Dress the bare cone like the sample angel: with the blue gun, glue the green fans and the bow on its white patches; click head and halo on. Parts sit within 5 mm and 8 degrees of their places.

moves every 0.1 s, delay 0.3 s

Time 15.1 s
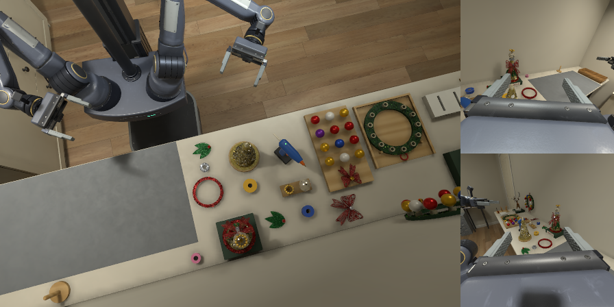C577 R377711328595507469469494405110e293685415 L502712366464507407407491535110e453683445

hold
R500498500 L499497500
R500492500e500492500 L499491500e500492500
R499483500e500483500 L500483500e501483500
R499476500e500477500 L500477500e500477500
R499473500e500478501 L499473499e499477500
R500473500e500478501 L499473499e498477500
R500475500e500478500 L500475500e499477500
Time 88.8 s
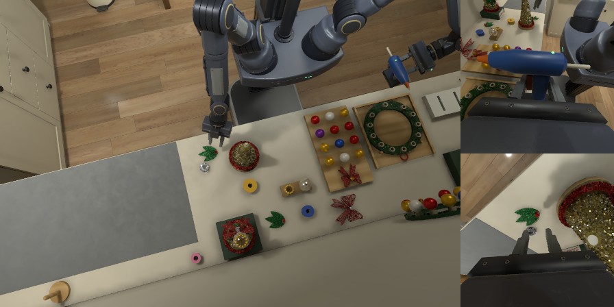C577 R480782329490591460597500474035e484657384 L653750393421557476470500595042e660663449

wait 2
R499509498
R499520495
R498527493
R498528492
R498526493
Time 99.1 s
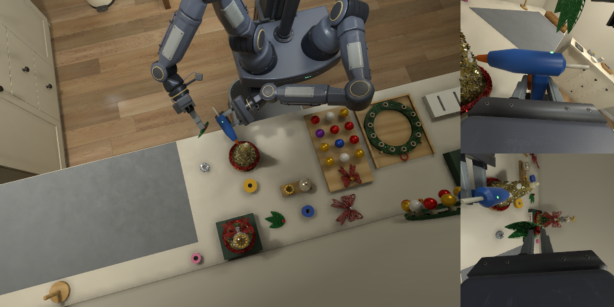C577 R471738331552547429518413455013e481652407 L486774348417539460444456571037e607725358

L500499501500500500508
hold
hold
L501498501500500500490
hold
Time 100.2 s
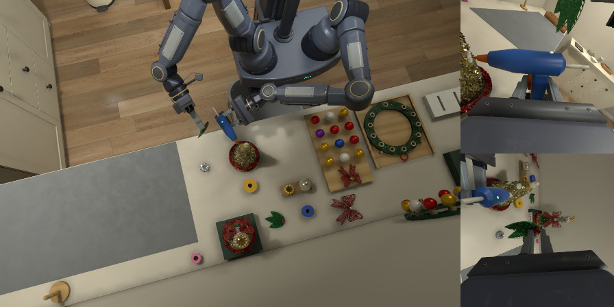C577 R471738331552547429518413455013e481652407 L486774348417539460445456571036e607726358

L501498501500500501490
L501499501500500500490
hold
hold
L505482505499494499500
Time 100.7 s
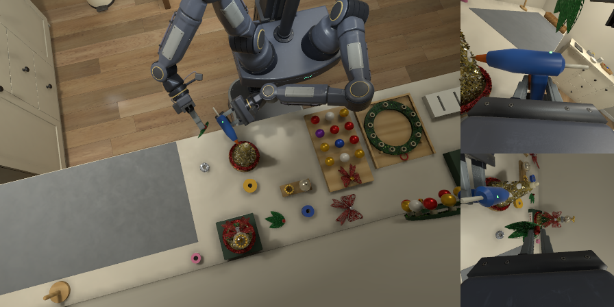C577 R471738331552547429518413455013e481652407 L486774348417539459445456571035e607726358

R504503501499500499500 L515467505499488498500e495464504
R519524499495499496500 L544461485498480495500e514453507
R535550496492499492500 L570466461497474494500e533455510
R547570493495503489500 L572473455498476495500
R548576493501506487500 L554481466498482496500
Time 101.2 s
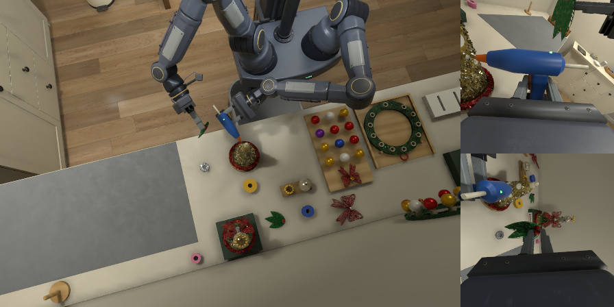C577 R471738331552547428518412456013e481652406 L488768349421540453438458567034e606719359

R541561495504506490500 L532488481499489497500
R531537494505504495500 L514494493499495499500
R524517493
R519507493502500502500
R514503494
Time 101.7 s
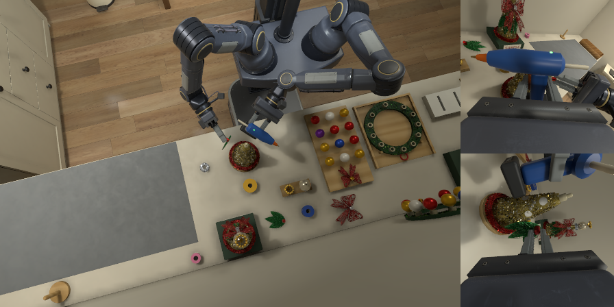C577 R492770327555534424499409459013e470672372 L516756332445544428416466543034e620703364

R511501495
R507500497
hold
hold
hold
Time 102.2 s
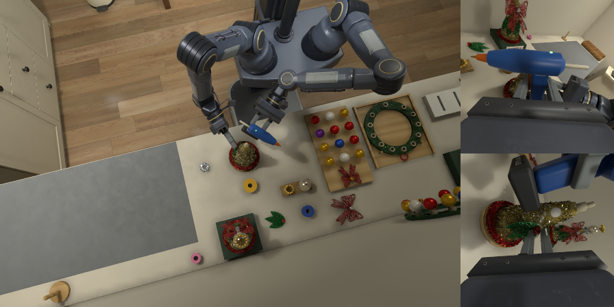C577 R501775324554537424499410456013e473675367 L517756331446543428416466542034e621703364

hold
hold
hold
R502499501
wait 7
L501498502500500500508
hold
hold
L501499501
hold
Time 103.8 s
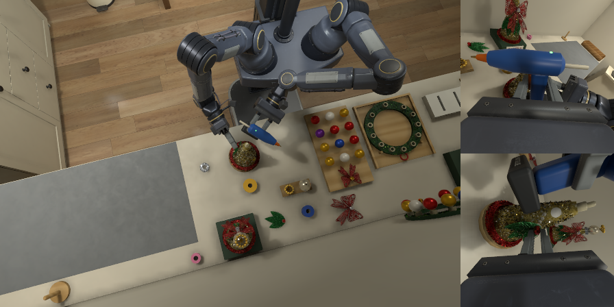C577 R501775323554537424499410456013e473676366 L517756331446543428416466542034e621703364

L501499501500500500508
hold
L501498501500500500508
hold
L501499501499500500508
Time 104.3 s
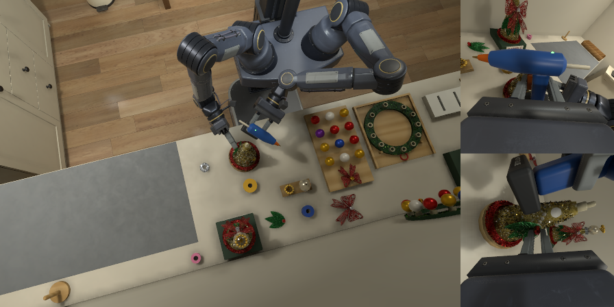C577 R501775323554537424499410456013e473676366 L517756332446544428416466542039e621703364

hold
L501499502
hold
hold
hold
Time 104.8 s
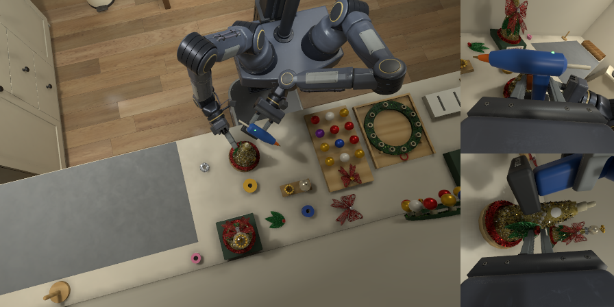C577 R501775323554537424499410456013e473676366 L517756331446543428416466542041e621703364

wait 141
R501499501500500500500
hold
hold
hold
hold
hold
hold
hold
R501499501500500500510
R501499501500500500507
hold
hold
hold
hold
hold
hold
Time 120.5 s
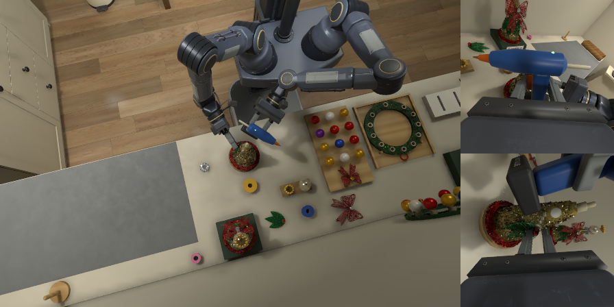C577 R501775323554537424499410456020e473675366 L517756332446543428416466542041e621703364

hold
hold
hold
R500499501500500500494
R500499500
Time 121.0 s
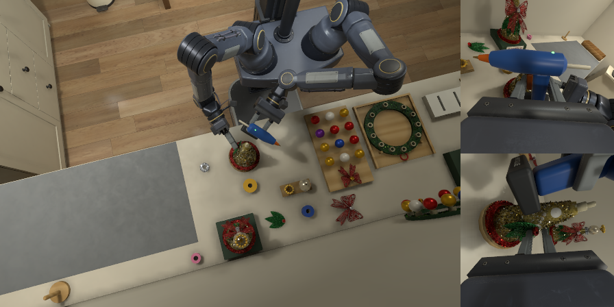C577 R501775323554537424499410456020e473675367 L517756332446543428416466542041e621703364

hold
hold
R501500501500499500495
hold
R501499501500500500496
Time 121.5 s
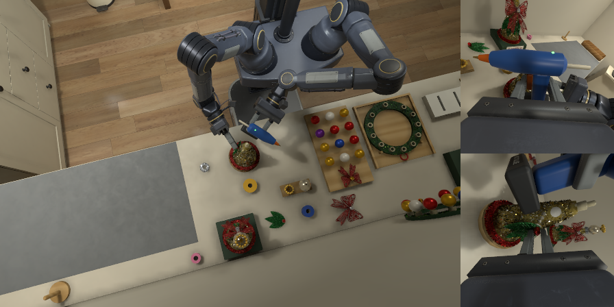C577 R501775323554537424499410456014e473675367 L517756332446543428416466542041e621703364

R501499501499500500504
hold
R501499501500500500500
hold
hold
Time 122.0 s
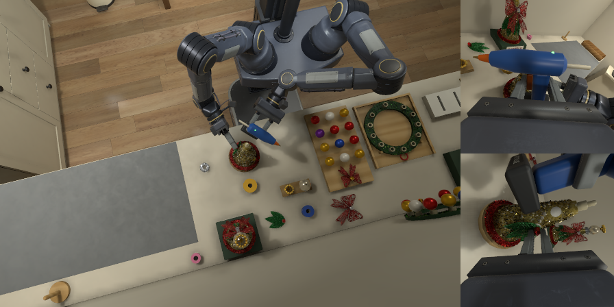C577 R501775323554537424499410456013e473676366 L517756332446543428416466542041e621703364

hold
hold
R496498504
R491497507
R486496509
R486495509
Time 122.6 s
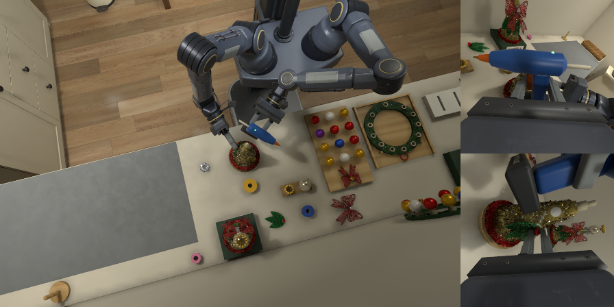C577 R501775323554537424499410456013e473676366 L517756332446543428416466542041e621703364

R489496508
R492497507
R496498504
hold
hold
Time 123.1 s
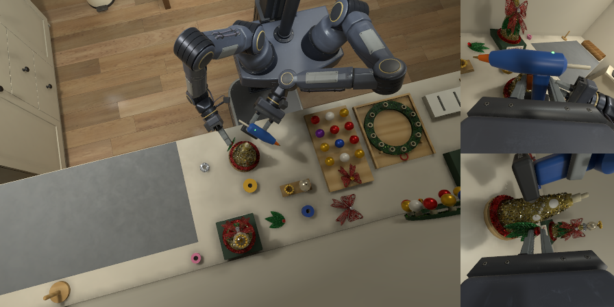C577 R495774327554537424499410456013e471674369 L517756332446543428416466542041e621703364

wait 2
R498488497497499502500
R495476492494499505500
R492463486491498508500
R490455483490498509500 L500498502
R485448483490498507500 L494497507503502501500
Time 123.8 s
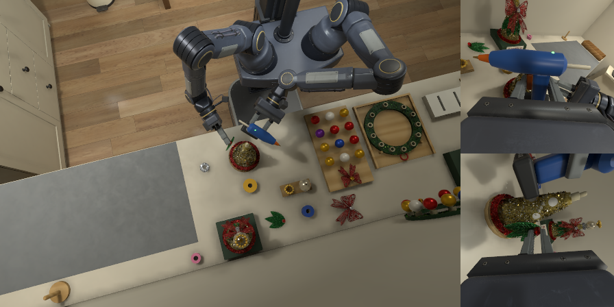C577 R493772327554536424500410457013e471673371 L517756331446543428416466542041e621703364

R481449488493499504500 L488496513506505503500
R476458499498501497500 L480494520509509504500
R475470508503503492500 L475493524511511505500
R480483511505503491500 L472492528513513505500
R488493508504501494500 L471494529513513505500
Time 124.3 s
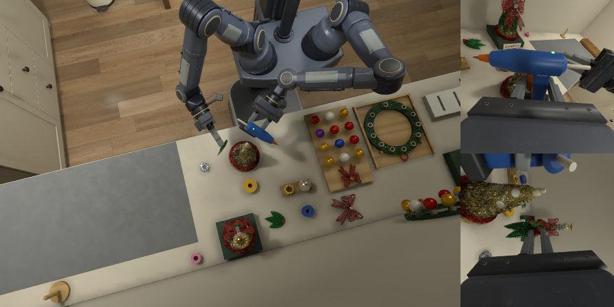C577 R486750319552531421512405471013e477659388 L514755334443546431418463543041e620702364

R496498505503500497500 L467501530509514505500
R499499503501500499500 L462511530504515505500
L463523524495514504500
L466533517488511503500
L475536509486508502500
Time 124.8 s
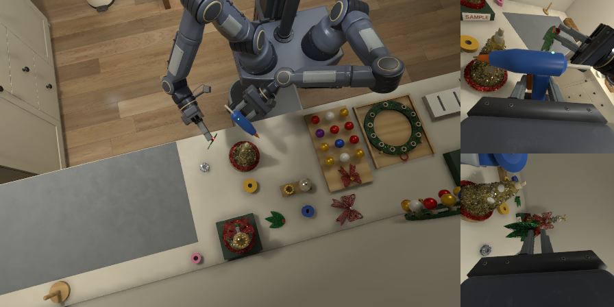C577 R478741322553530421501406465013e477656394 L499753347427552456432447551041e617702364

L484533502488506502500
L496526493491504501500
L505520487495502501500
L510513486498501500500
L509507489
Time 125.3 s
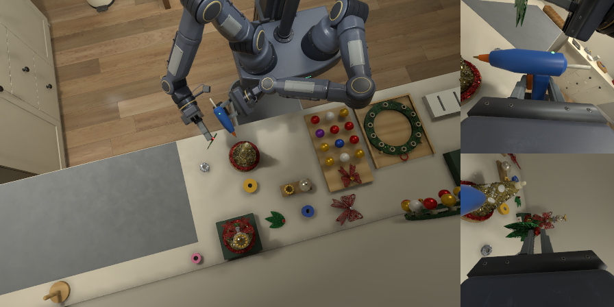C577 R478742322553530421501406465013e477656394 L483769354417542464446454570041e605723359

L506503494
hold
hold
hold
hold
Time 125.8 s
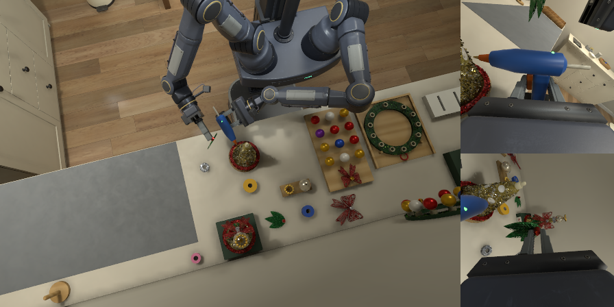C577 R478741322553530421501406465013e477656394 L486776348416540464448457573041e609730358

hold
hold
L501498501499500501490
hold
hold
L500499501500500500500
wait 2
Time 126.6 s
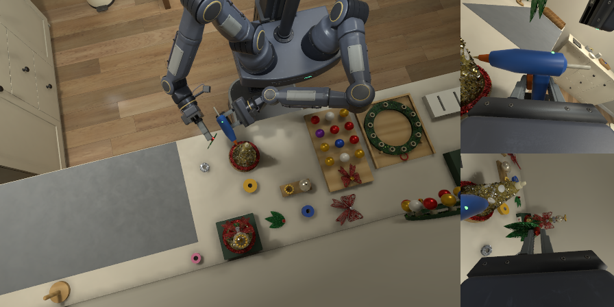C577 R478742322553530421501406465013e477656394 L486776348416540463448457574041e610731358

hold
L501498501500500500490
L501498501500500500490
L501499502500500500490
L501499502500500500490
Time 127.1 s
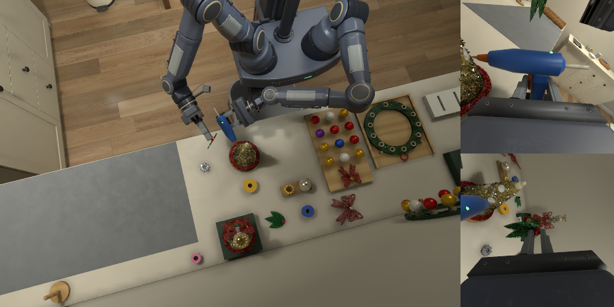C577 R478742322553530421501406465013e477656394 L486776348416540464448457573035e610731358

L501499501500500500490
L501498501
L501496501
L501493500
L501492500
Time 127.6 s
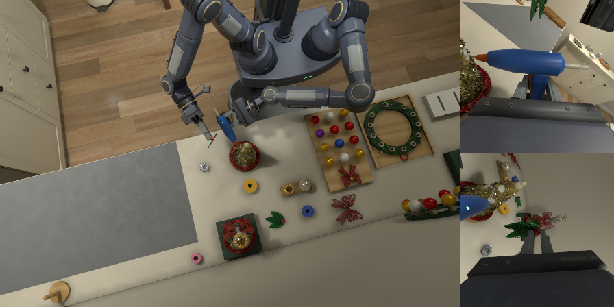C577 R478741322553530421501406465013e477656394 L486776348416540464447457573034e610730358

L502493500
L501495500
hold
hold
hold
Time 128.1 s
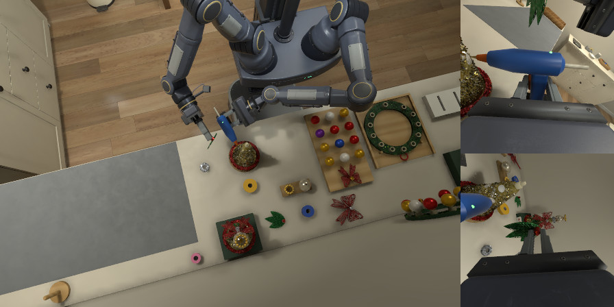C577 R478741322553530421501406465013e477656394 L486774348416540464447457573034e610728358

L501499502499500500508
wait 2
L500498502
L496494508
L492490515
L491489517
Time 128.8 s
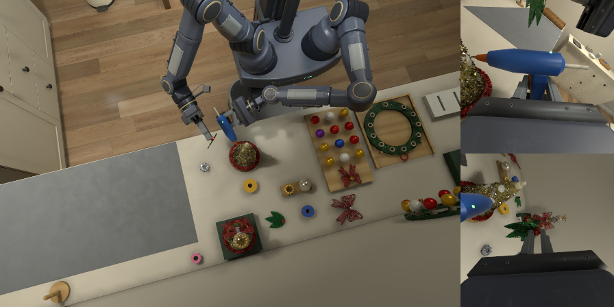C577 R478742322553530421501406465013e477656394 L486774348416540463447457574034e610728358

L492491514
L496494508500500501508
hold
L501499501500500500508
hold
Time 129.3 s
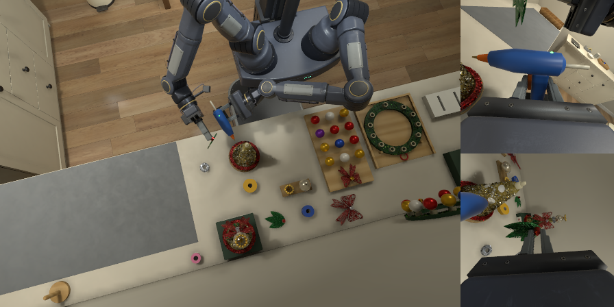C577 R478741322553530421501406465013e477656394 L482770353416540463447457574037e605726359

L501499501500500500508
hold
hold
hold
L527493493499498500500
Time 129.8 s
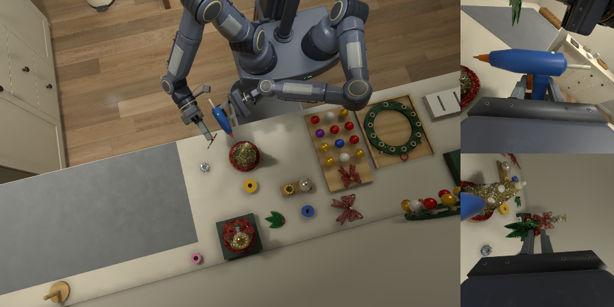C577 R478742322553530421501406465013e477656394 L482770354416540464448457573041e605725359

R503503502500501499500 L555487483497495500500
R515522506502502496500 L577482474496493499500
R527546511504502493500 L578483475496493499500
R535565513500502498500 L554489483
R539573514495501504500 L529494491498497499500
R534555508495501506500 L510497497
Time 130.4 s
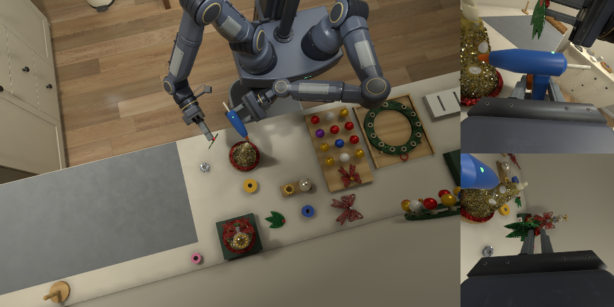C577 R480745323553530421498407464013e476658392 L501766347419539457443459571041e623722360

R525529500498500505500
R520511495500500504500
R517505494500500503500
R512502494
R509501496
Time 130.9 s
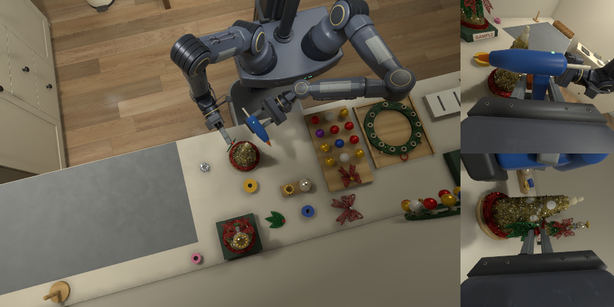C577 R496773326551528418499405467013e468679367 L516763342421539453439462570041e637718364

hold
R504499500
hold
hold
hold
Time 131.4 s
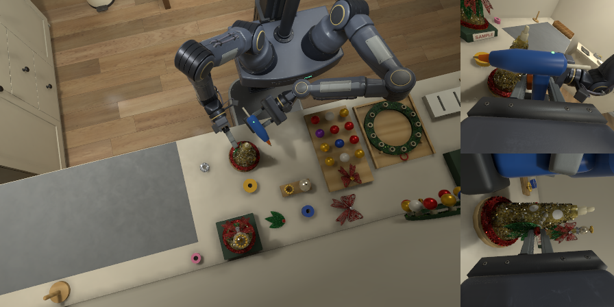C577 R501775324549529418502406467013e470680364 L516763342421539453439462570041e637718364

hold
L502498501
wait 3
R503499500
hold
R502498501
hold
L501499501
hold
hold
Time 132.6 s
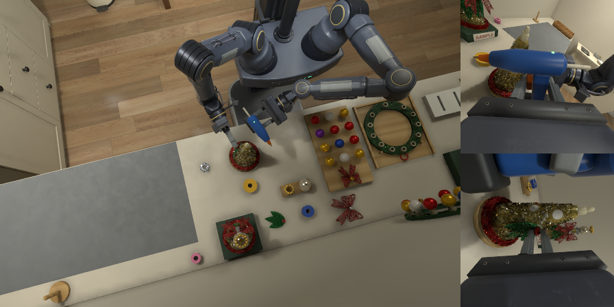C577 R501775324549530418502406467013e470680364 L516763342421539453439462570041e637718364

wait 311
R501499501
hold
hold
hold
hold
hold
hold
hold
hold
hold
hold
hold
hold
hold
hold
hold
hold
hold
R500498501
hold
R500499502
hold
hold
